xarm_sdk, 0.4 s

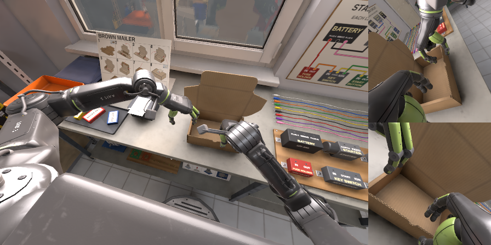R 402 -52 90, -1 -1 -100, 100 6 -1, 36, tips 15 21 124, 23 73 125, 6 72 125, -10 40 66, -21 39 59. L 416 117 130, 4 -5 -100, -33 94 -6, 68, tips 15 -5 124, 24 -88 125, 6 -88 125, -10 -40 66, -22 -38 59. Base. Head 16 54. Camera 92 21 594, 56 16 -81, 28 -96 0
right.set_servo_cartesian([402.2, -52.2, 90.5, -179.2, 0.7, 93.2])
right.set_gripper_position(320)
right.move_thumb(15.0, 21.3, 124.1)
right.move_index(23.4, 72.9, 125.4)
right.move_middle(6.3, 72.1, 125.0)
right.move_ring(-9.8, 40.5, 66.0)
right.move_little(-21.1, 39.4, 59.3)
left.set_servo_cartesian([416.0, 117.3, 129.6, -176.6, 1.1, -160.7])
left.set_gripper_position(600)
left.move_thumb(14.6, -5.3, 124.4)
left.move_index(23.7, -87.8, 125.4)
left.move_middle(6.0, -88.3, 125.3)
left.move_ring(-9.8, -40.0, 65.9)
left.move_little(-21.6, -38.5, 59.5)
base.move(0.0, 0.0, 0.0)
head.move(16.0, 54.3)

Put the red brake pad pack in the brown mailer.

right.set_servo_cartesian([402.9, -57.8, 99.7, -179.4, 0.7, 94.7])
right.set_gripper_position(456)
right.move_thumb(15.0, 9.8, 124.0)
right.move_index(23.4, 83.4, 125.4)
right.move_middle(6.3, 83.6, 125.0)
right.move_ring(-9.8, 40.5, 66.1)
right.move_little(-21.6, 39.5, 59.4)
left.set_servo_cartesian([415.4, 121.6, 131.3, -176.3, 1.5, -158.7])
left.set_gripper_position(602)
left.move_thumb(14.7, -5.2, 124.4)
left.move_index(23.7, -88.0, 125.4)
left.move_middle(6.0, -88.4, 125.3)
left.move_ring(-9.9, -40.2, 65.8)
left.move_little(-21.2, -38.7, 58.6)
